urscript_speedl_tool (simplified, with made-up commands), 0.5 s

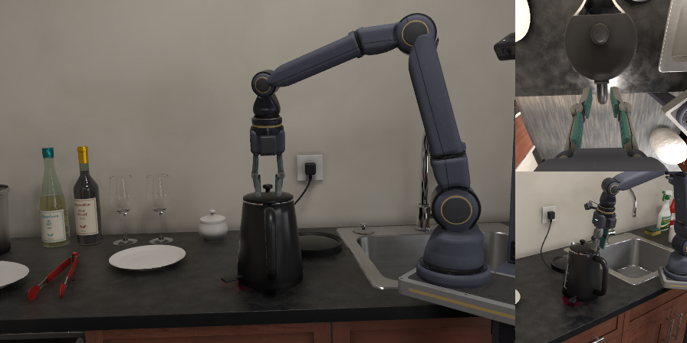R 17 201 1058, 0 99 15, 100 0 2, 31. Camera 434, 0 15 99, 100 3 0

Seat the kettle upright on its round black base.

speedl(in_tool([-0.025, 0.000, 0.019, 0.00, 0.00, 0.00]), a=5)
rq_move(95)
